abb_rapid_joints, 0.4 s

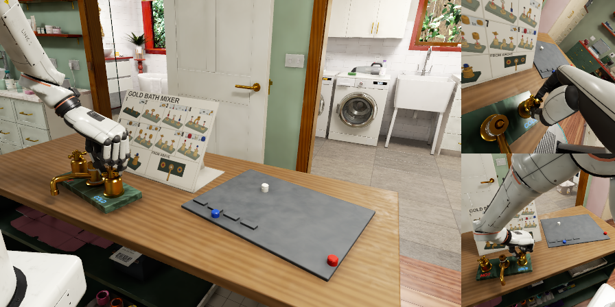R joints -18 24 111 -62 74 110, 566 21 99, 1 0 -100, 5 -100 0, 10, tips 20 43 176, 23 84 178, 10 64 89, -15 61 79, -31 60 72. Torso joints 547. Base. Camera -191 -369 464, 93 6 -36, 8 -100 2
MoveAbsJ [-17.8,24.4,110.7,-61.8,73.7,109.7], vmax, fine, tool0;
g_MoveTo 9.8;
Set_thumb [20.1,42.7,176.3];
Set_index [22.7,83.5,177.9];
Set_middle [9.6,64.2,88.9];
Set_ring [-14.7,60.9,79.3];
Set_little [-31.3,59.6,72.3];
Set_torso [546.9];
Set_base [0.0,0.0,0.0];

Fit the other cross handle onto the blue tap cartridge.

MoveAbsJ [-17.8,23.9,110.7,-61.7,74.0,109.7], vmax, fine, tool0;
g_MoveTo 12.5;
Set_thumb [20.0,41.4,176.4];
Set_index [22.6,85.7,177.9];
Set_middle [8.7,63.4,89.5];
Set_ring [-14.6,60.6,79.4];
Set_little [-30.4,59.1,72.8];
Set_base [0.1,0.0,0.0];
